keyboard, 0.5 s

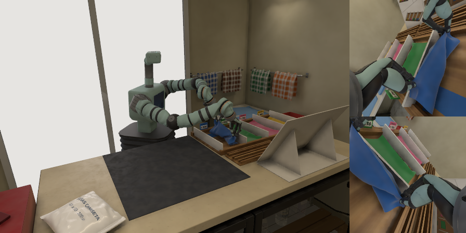R 316 522 1238, -5 100 -3, 90 6 43, 0, tips 12 29 105, 18 39 104, 3 36 104. L 258 494 1406, -3 100 1, -100 -3 4, 0, tips 13 -28 104, 18 -38 104, 3 -36 105. Base. Camera 589, -2 31 95, 100 5 0

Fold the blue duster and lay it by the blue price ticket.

R> a14 f12 s9 k1 j2 L> a21 f22 s10 q3 j2
